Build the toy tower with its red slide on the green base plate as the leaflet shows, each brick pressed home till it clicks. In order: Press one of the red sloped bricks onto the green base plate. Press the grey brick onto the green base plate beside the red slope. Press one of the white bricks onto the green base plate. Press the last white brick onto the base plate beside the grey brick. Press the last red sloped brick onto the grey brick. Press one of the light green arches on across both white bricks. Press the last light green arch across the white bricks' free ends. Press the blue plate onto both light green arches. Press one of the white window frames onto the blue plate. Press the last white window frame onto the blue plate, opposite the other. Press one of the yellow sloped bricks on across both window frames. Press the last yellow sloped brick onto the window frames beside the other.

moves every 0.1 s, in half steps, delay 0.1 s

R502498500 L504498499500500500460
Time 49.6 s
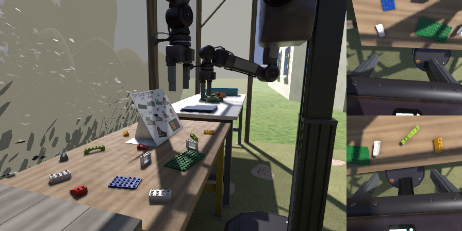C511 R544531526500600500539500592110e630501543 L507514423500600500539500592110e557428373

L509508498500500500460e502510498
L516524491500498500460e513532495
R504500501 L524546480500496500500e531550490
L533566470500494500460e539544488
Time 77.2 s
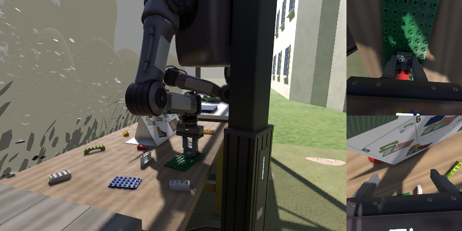C511 R483554519500600500569500573110e569524506 L519588470500600500416500554030e485517391

L503508496
L500512498498498500500
L500514498
L500514498
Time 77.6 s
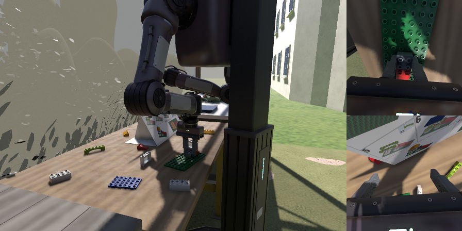C511 R483554519500600500569500573110e569524506 L519588471500600500416500555030e485517392

hold
hold
L500508498
L500504498500500500512
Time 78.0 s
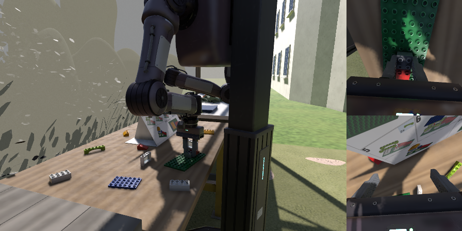C511 R483554519500600500569500573110e569524506 L519589471500600500416500555030e485517392

L500502498
hold
hold
hold
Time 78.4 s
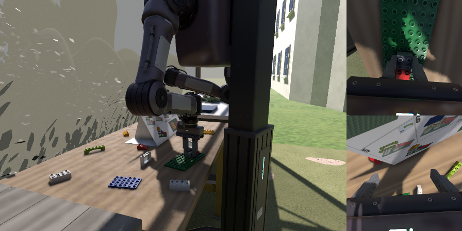C511 R483554520500600500569500573110e569524506 L519589471500600500416500555031e485517391

hold
R504500501500502500500 L502496498500500500512
R518498504500514500500 L502476498
R535498509500528500500 L498456498500502500500
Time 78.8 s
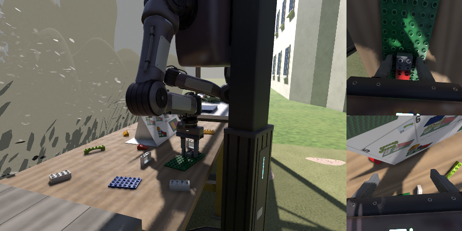C511 R483554520500600500569500572110e569524506 L519589470500600500416500555054e485517391

R553498519500544500500 L480448490500514502500
R570498527500556500500 L460448477500530502500
R582496539500560500500 L436462464500548500500
R583494552500562500500 L417478457500562498500
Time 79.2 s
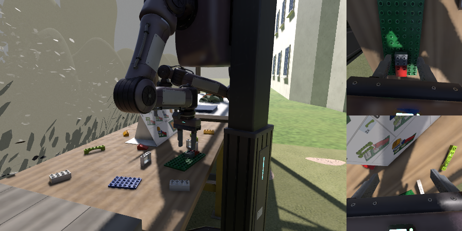C511 R494554524500600500588500547110e579524507 L514578468499600500423499564054e477514389

R570494565502558500500 L414492454500564500500
R554496576502556500500 L415500454500562502500
R533498580500554500500 L417504458500562502500
R512496580500554498500 L421506459500560502500
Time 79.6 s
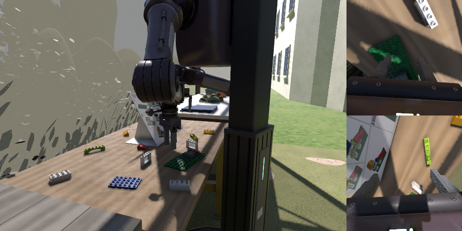C511 R510553538500600500600500503110e590523506 L496575459500600501461499592054e497504371

R501496567500548498500 L438510463498552502500
R498496551500538500500 L455512470498542502500
R498498530500524500500 L473512482500526502500
R499498514502512500500 L491510492500512500500
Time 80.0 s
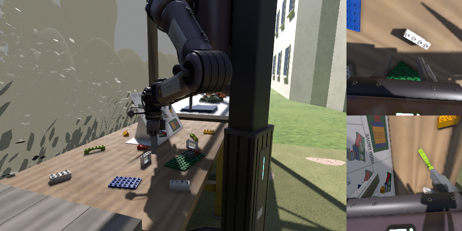C511 R511552553500600499595500467110e585523510 L482577451500600500500500600054e523500374

R499498504 L501506496500504500500
L502502498
hold
L500500500500500500500
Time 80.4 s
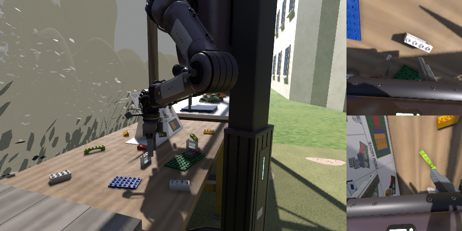C511 R511552555500600500593500462110e584523511 L480578450500600500506500600054e525500375

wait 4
R502498498
hold
hold
hold
B495501500
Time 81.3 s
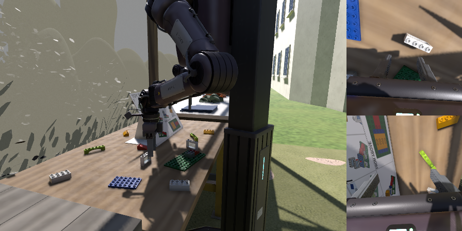C511 R511552555500600500593500463110e584523511 L480578450500600500506500600054e525500375

B484504500
R505498495500500500500 B470508501
B458512501
B449514501
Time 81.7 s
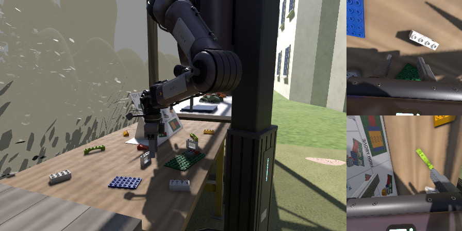C511 R515552547500600500593500463110e591523501 L485578443500600499506501600054e531500364

R501496494 B444515501
B443515502
B447514502
B454512501
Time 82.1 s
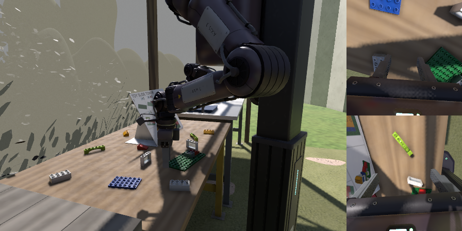C511 R527552527500600500593500463110e601523484 L497578423500600500506500600054e542500348

L500500502 B464509501
B477506501
B490503500
hold
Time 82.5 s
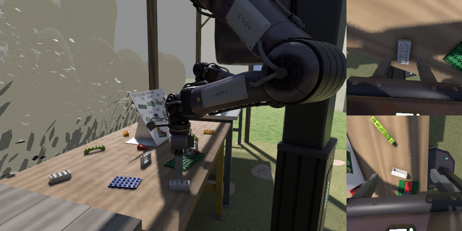C511 R536551512500600501593500463110e610523470 L507578407500600500505500600054e551500333

hold
hold
hold
hold
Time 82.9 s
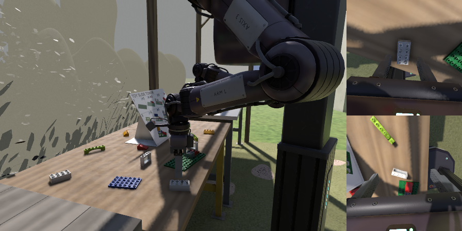C511 R536552513500600500593500463110e610523470 L506578409500600500505500600054e551500333

hold
hold
hold
hold
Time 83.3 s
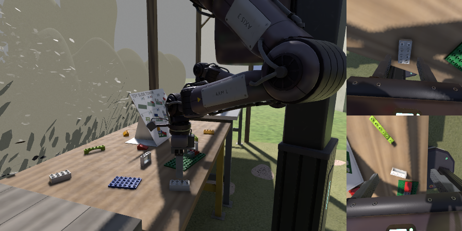C511 R536552512500600500593500463110e610523470 L506578408500600500506500600054e551500333

L502512498
L502526498500500500493
L502536498
L502538500
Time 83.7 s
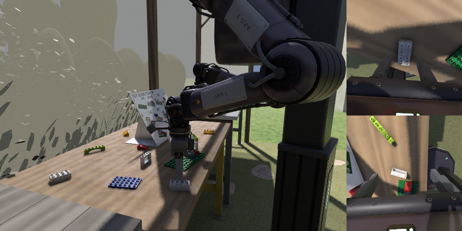C511 R536552512500600500593500463110e610523470 L506582408500600500505500600054e551502334

L500532500
L500526500
L502516498
L502508498
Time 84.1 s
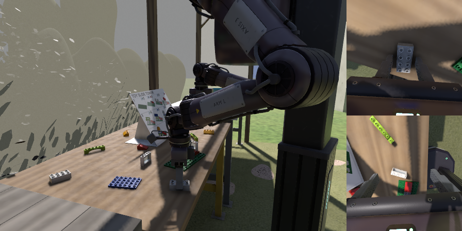C511 R536552512500600500593500463110e610523470 L506589408500600500505500600047e550503335

hold
hold
L500500500500500500460
L500500500500500500460
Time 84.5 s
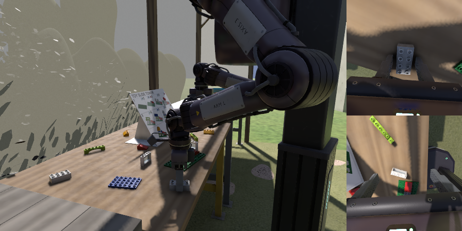C511 R536552512500600500593500463110e610523470 L506590408500600500505500600047e550503336

L502498498500500500460
L502498498500500500460
L502500498500500500469
hold
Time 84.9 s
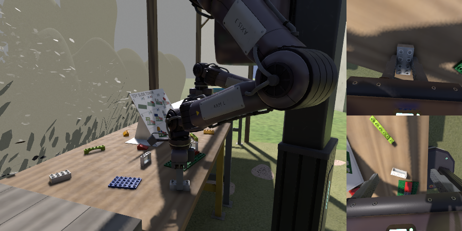C511 R536552512500600500593500463110e610523470 L507590408500600500505500600030e550503336

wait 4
L502478500500510500500
L507456506500522500500
L529448528502532500500
L553450550502540500500
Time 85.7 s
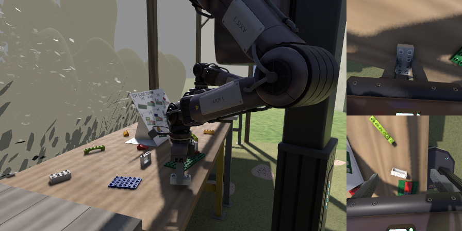C511 R536552512500600500593500463110e610523470 L509582411500600500520500598030e545502332

L569468563500542500500
L572492566500540500500
L560506555500534500500
L547510540500526498500
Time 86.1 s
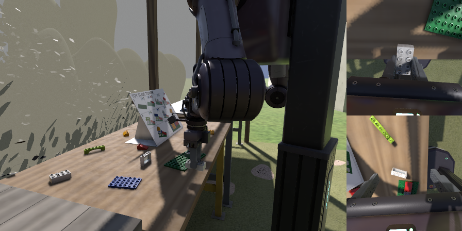C511 R536552512500600500593500463110e610523470 L523579424499600500548501588030e520509335

L530512522500516498500
L513510507
L502506500
hold
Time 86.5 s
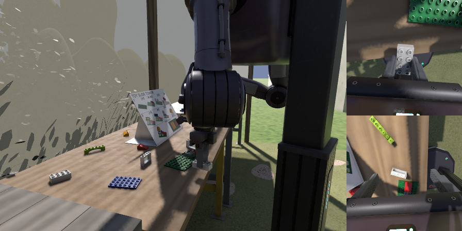C511 R536552512500600500593500463110e610523470 L527581427500600500554500584030e519511338

hold
hold
B501500500
L502498498500502500500 B508499500
B520498500
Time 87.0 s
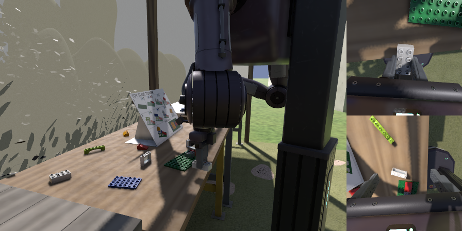C511 R536552512500600500593500463110e610523470 L527581427500600500554500584030e519511338

L497500504500500500500 B533496499
L494502507 B543495499
B547495499
B545496500
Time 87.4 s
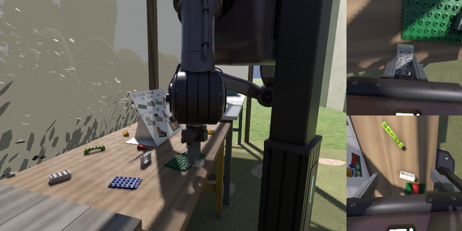C511 R528551522500600500593500463110e601523480 L518581437500600501555500583030e511511348

B538496500
B526497500
B512499499
hold
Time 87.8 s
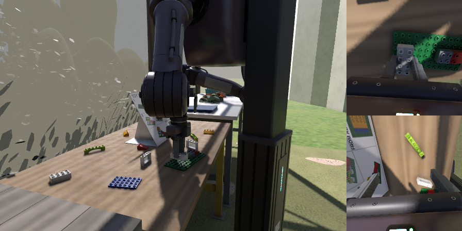C511 R516552536500600500593500463110e590523492 L506581451500600500555500584030e499511361

hold
hold
hold
hold
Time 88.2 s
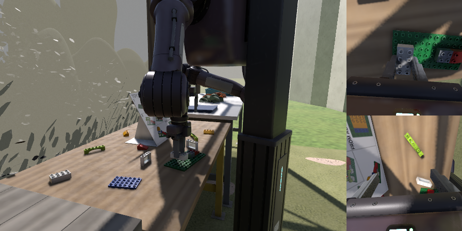C511 R517552535500600500593500463110e590523493 L507581450500600501555500583030e499511361

hold
hold
hold
hold
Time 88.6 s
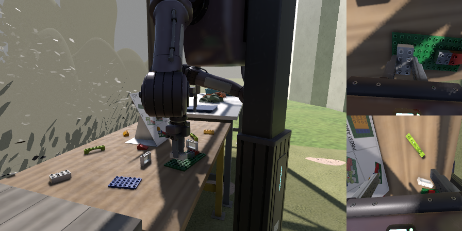C511 R516552536500600500593500463110e590523493 L507581450500600500555500583030e498511361

L500506500
L498512502
L498514502498500500500
L500514500
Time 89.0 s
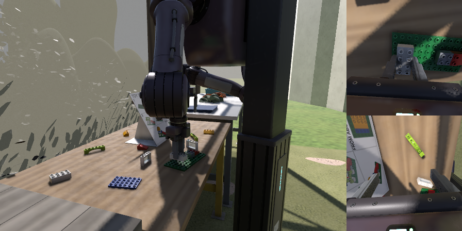C511 R516552536500600500593500463110e590523493 L506583450500600500555500583030e499512362

L500516498
L500516498
L500510498
L502504498
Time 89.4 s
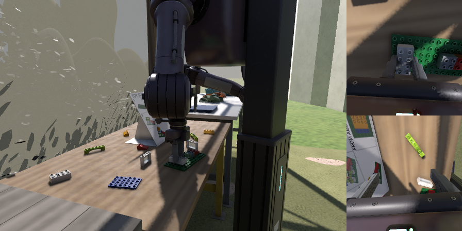C511 R516552536500600500593500463110e590523493 L506586450500600499555501583030e500512363

L502502500
hold
hold
hold
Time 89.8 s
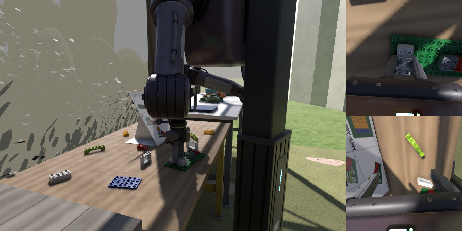C511 R516552536500600500593500463110e590523493 L506587451500600499555501583030e500512363

hold
L500500498500498500500
L500502498
L502504500
L500504502500498500500
hold
